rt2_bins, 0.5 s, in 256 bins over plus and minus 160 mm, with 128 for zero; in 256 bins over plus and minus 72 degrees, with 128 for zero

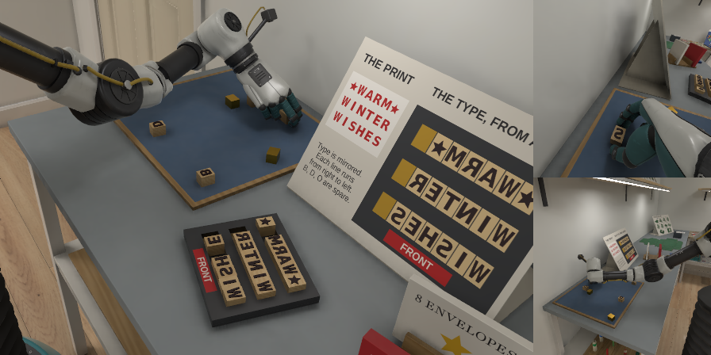R 435 -681 28, 28 -36 -89, -79 -61 0, 37, tips 15 20 124, 24 72 125, 6 73 125, -10 40 60, -22 40 54. Base. Camera -602 -660 635, 80 1 -60, 6 -100 6

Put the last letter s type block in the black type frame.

0 128 128 151 128 128 130 161 128 128 128 128 128 128 128 126 128 128 128 130 129 127 131 128 128 128
